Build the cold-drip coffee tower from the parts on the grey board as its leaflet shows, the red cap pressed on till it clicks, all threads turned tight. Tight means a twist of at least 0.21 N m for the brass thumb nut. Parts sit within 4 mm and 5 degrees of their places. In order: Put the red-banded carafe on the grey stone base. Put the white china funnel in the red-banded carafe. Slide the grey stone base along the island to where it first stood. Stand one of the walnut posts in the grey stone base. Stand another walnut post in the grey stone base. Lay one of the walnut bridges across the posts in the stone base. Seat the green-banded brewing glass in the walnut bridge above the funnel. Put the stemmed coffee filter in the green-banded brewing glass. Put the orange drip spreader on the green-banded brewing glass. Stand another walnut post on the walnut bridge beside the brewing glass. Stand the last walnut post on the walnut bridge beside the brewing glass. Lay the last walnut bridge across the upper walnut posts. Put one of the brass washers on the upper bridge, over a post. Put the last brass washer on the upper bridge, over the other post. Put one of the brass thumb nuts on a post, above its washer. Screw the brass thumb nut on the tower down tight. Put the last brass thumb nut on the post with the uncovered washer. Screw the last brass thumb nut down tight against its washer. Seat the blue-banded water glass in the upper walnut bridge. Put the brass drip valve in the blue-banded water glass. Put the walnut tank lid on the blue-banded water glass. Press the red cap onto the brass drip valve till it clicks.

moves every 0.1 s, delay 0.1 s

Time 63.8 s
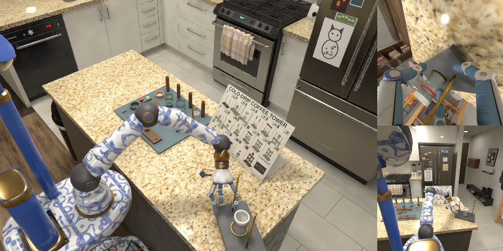C543 R527770425502577436585533542067t500462646i533519646m457525647e453686469

R485499511m521487497
R485498511m523487496
R486498511m524488496
R486499512499499499500m524488495
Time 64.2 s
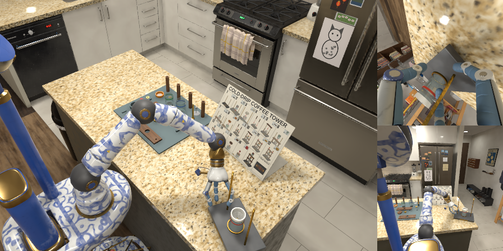C543 R523770428501577436585533542065t500462646i533519646m459521647e450683470

R485499512m524489494
R484499512m525489494
R484499512m525489493
R485499512m526488493
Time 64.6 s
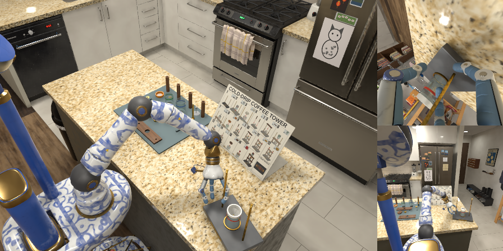C543 R518770431502577436585532542063t500462646i533519646m462521647e447681472

R486500511
R488500510m526489492
R491499509
Rm526489492
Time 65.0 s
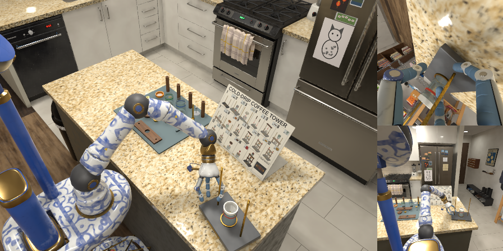C543 R515770433502577436585532541062t500462646i533519646m464520647e444679474

Rm526489492
R496500505
Rm523491492
hold
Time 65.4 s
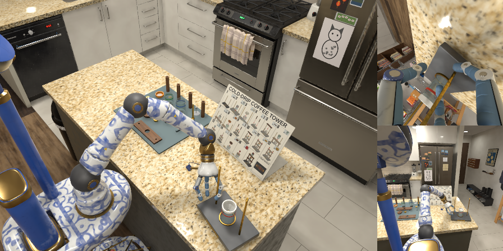C543 R514770434502577436585532541058t500462646i533519646m468517646e443679474

Rm521493493
Rm519494494
Rm518495494
R501500503m518495495
R506500501m517496495
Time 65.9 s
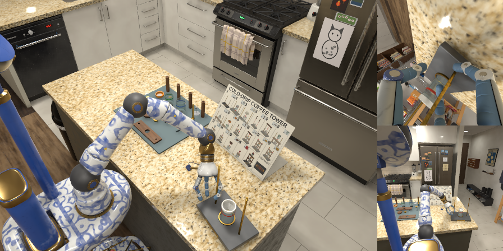C543 R513770434502577436585532541057t500462646i533519646m471516645e443679474

R510500499499498499500m515497496
R511499498m512499497
R511498502m507503499
R511497508m502506500
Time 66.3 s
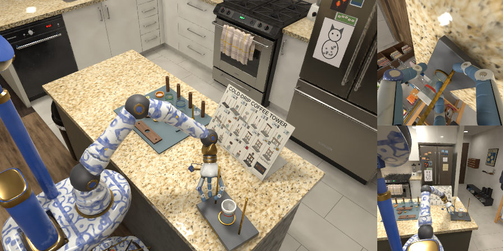C543 R517770432503576436585532542049t500462646i533519646m481510643e445680473

R508494515m499508501
R504490520m496506501
R502485522m489504502
R502482523500499500500t500501500i499500500m493499502
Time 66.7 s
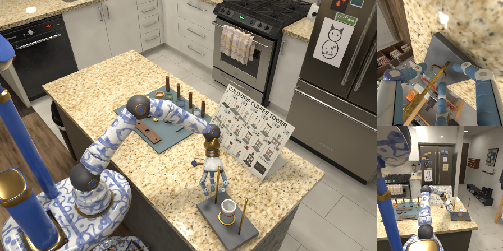C543 R520767438504576435585532542052t500462646i533519646m480517644e446682474

R500483524501498501500t500504500i496498500m495498502
R497486525502496502500
R493489532504491505500t500504500i496498500
R489490542507486508500i497498499m504497499
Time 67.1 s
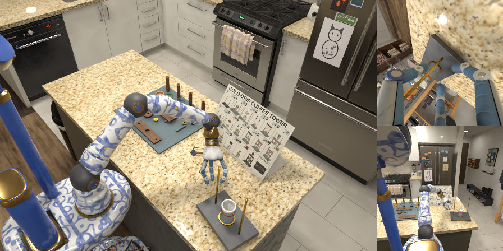C543 R520760449505578437582533547051t500465646i530517646m472517646e443680475

R486490552510480510500t500500501i500500501m500499500
R485489558512475512500t500502499i497498499m503498499
R485488561513472512500t500508498i491495498m508495498
R485487562513470510500t500501500i499500500m498501501
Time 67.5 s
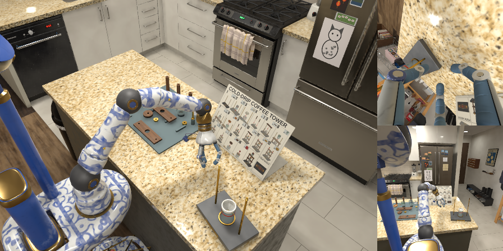C543 R514756472510587452558534574046t500467646i527516646m474515646e438674474

R485487561513468508500t500499501i502501501
R485486561513467507500
R487486561512466505500e490492497
R487486561512466503500
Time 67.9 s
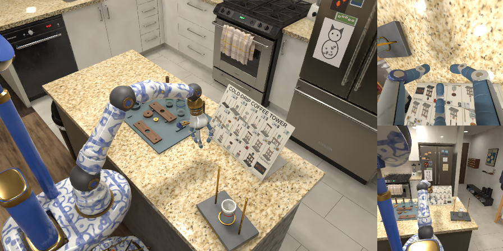C543 R508750499517595474514523596047t500468647i527516646m473516647e433669472

R486487562511467501500
R487487562510468499500
R488488559509471497500
R489490554508475496500
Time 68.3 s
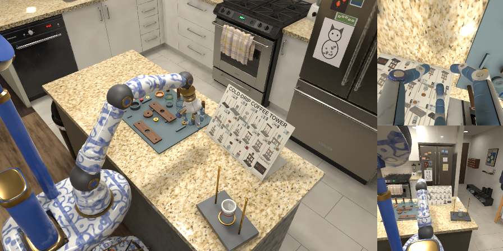C543 R503745525523597497467510594048t500468647i527516647m472516647e430668472

R491492543506481497500
R494494530504487498500
R497497516503493498500
R499499506
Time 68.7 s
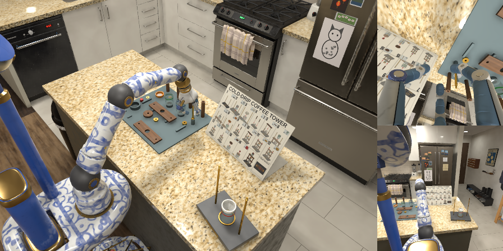C543 R500742541526596509447506584048t500468647i527516647m472516647e430670475

hold
R501500499500500500500
R500500499
B500503500
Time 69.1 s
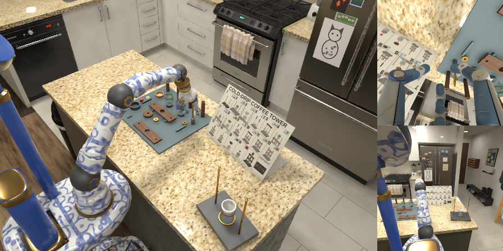C543 R500742542527596511445506583048t500468647i527516647m472516647e430670475

B500509500
B500516500
B500524500
B500531500
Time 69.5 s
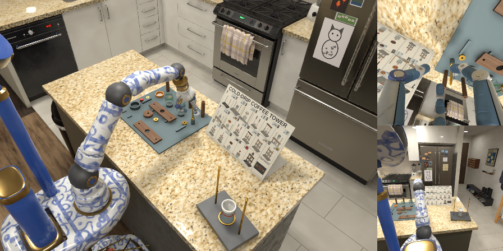C543 R497742546527596511445506583048t500468647i527516647m472516647e428669478

B501538499
B501543499
B500548500
B500551500
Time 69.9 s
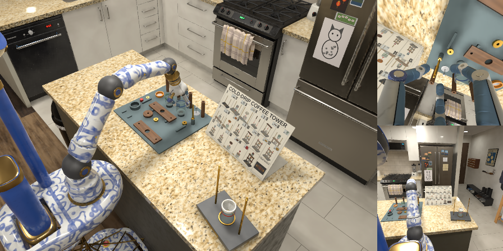C543 R487742558527596511445506583048t500468647i527516647m472516647e418669489

B501554499
B501554499
R501500500 B500554500
B500553500
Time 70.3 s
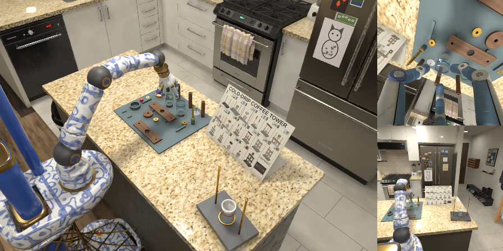C543 R472742575527596511445506583048t500468647i527516647m472516647e404669506

B501550499
B501546499
B500540500
B500535500
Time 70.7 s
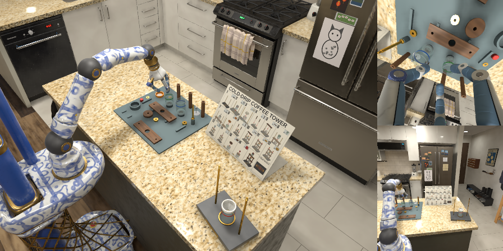C543 R460742591527596511445506583048t500468647i527516647m472516647e391670522

B500528500
B500521500
B500512500
hold
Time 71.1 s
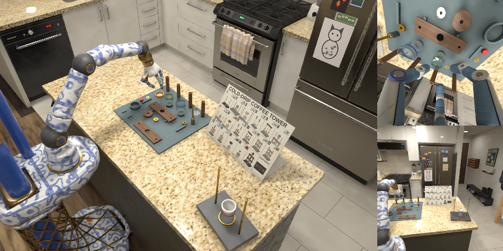C543 R452742599527596511445506583048t500468647i527516647m472516647e383670531

hold
hold
hold
hold
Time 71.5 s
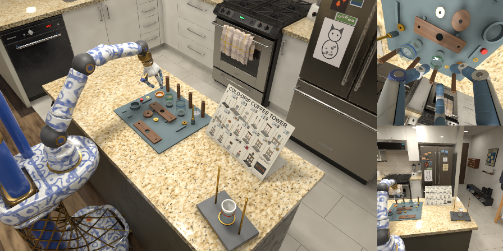C543 R452742599527596511445506583048t500468647i527516647m472516647e382670532

hold
R502501510501497499500
R505503523502493498500
R508506537504487496500
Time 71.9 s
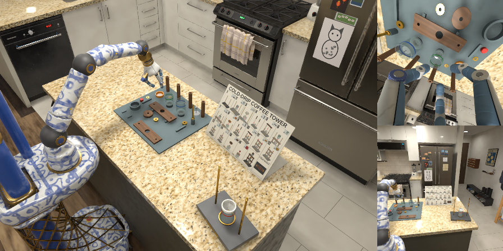C543 R453742602528595513443506582048t500468647i528516647m472516647e382670533

R510508548507481493500
R512509555509475489500
R513510559510473487500
R513510556509476486500
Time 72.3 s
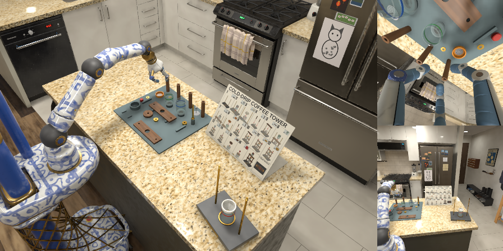C543 R458745622532590529422507562048t500468647i528516647m472516647e388679539

R511511550508480487500
R507511538506486490500
R505510524504492494500
R503506511503496497500
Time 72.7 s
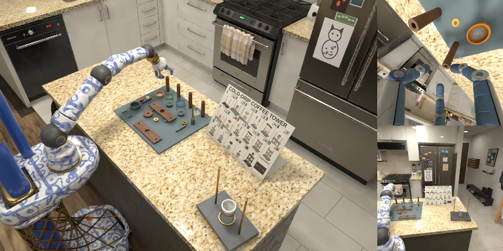C543 R462749640535583544411515543048t500468647i528516647m472516647e393693546

hold
hold
hold
R500500501
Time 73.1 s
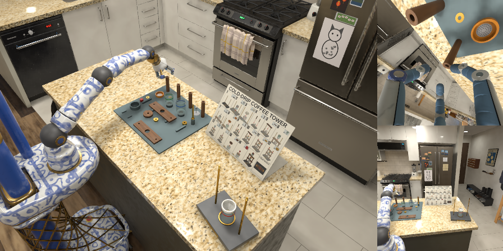C543 R462751643536581547410516540048t500468647i528516647m472516647e393695547

hold
hold
hold
R498508499
R496517499
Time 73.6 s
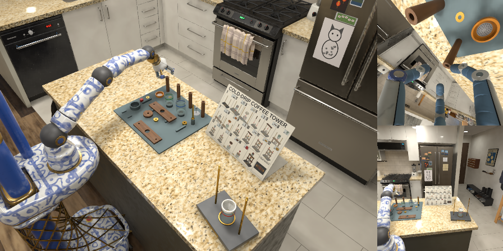C543 R462751643536581547410516540048t500468647i528516647m472516647e393696547

R497522499
R499522499
R500523499
R500522500
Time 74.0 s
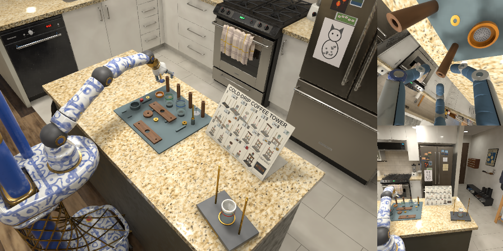C543 R461758643536581547410516540048t500468647i528516647m472516647e394696547

R500520500
R500518499t500503500i498499500m503498500
R500512499t500505500i496497500m505497500
Rt500505500
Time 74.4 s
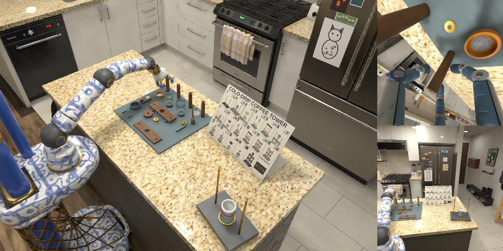C543 R461767643535581547410516540048t500468647i528516647m472516647e394699548

R500500500t500505500i496497500m505497500
Rt500505500i496498500m505497500
Rt500505500i496498500m505497500
Rt500505500i496498500m505497500
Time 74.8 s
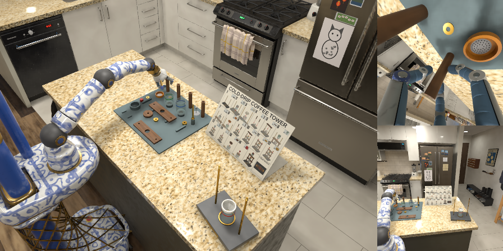C543 R461769643536581547410516540035t500475647i523513647m478512647e395699548

Rt500505500i496498500m505497500
Rt500505500i496498500m505497500
Rt500505500i496498500m506497499
Rt500505500i495498500m506497499
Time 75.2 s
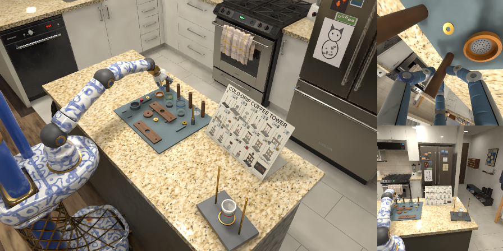C543 R461769643536581547410516540023t500481647i519511647m484509647e395699548

Rt500503498i496498498m505497497
Rt500508496i490494495m511493494
Rt500512493i484490490m517490489
Rt500513494
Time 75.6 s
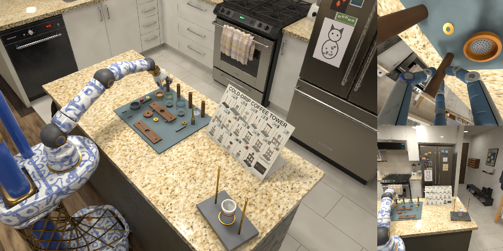C543 R461769643535581547410516540020t500482647i517510647m486509647e395699548

Ri484491491
R501499500500500499500m515490491
Ri483491491m514490492
hold
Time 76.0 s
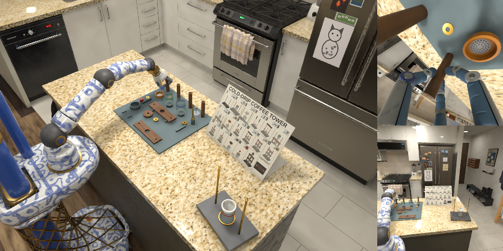C543 R461769643535581547410517540019t500483646i517509646m487509646e394699548

R501497500
R500490500
R500481500
R501478501
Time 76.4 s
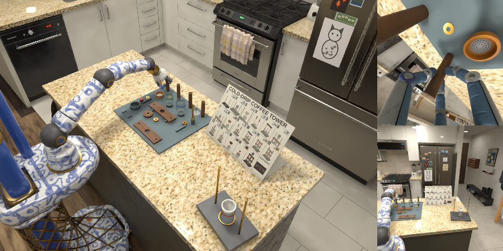C543 R461768643536581546410517540018t500483646i517509646m487509646e394698548

R501481501t500512494m514489492
R501489500500500500500
R500495500i491493495m511488492
hold
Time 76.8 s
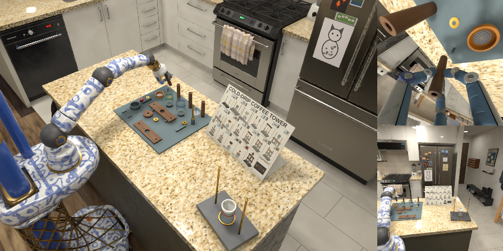C543 R462761643536581547410517540015t500483646i512509644m489508646e394696547

hold
Ri492492495
hold
hold
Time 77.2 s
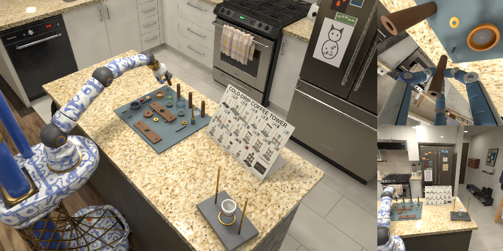C543 R462760643536581547410517540015t500483646i512508644m488508646e394696548

R500493491i492492495m510488492
R501486480500501501500
R502477467500503502500
R503472458499506504500t500514493i493492495m510487492
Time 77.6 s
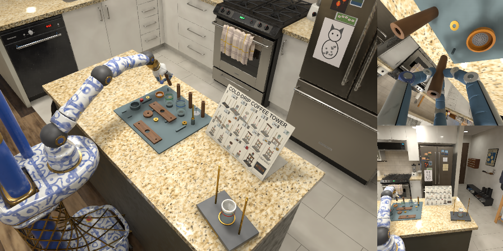C543 R462758639536581546410517540015t500482647i512508644m488507646e393691545

R503468450498509506500
R504466444498511507500
R505467441498513508500
R505469440497515509500i494492496m510488492
